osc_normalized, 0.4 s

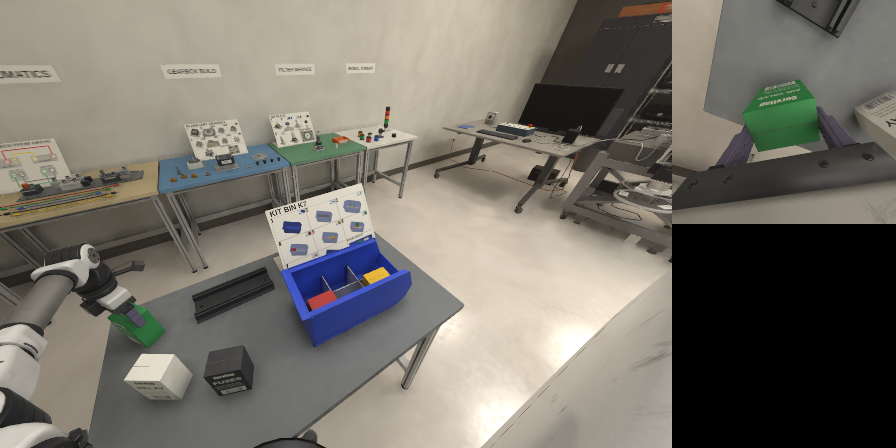R 831 306 106, 0 0 -100, -74 -67 0, 79. Base. Head -28 36. Camera 247 -41 686, 71 -38 -59, -47 -88 0

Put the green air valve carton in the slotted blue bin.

[-0.009, -0.047, 0.313, 0.000, 0.003, 0.020, -0.39, 0.000, 0.000, 0.000, 0.000, 0.000]
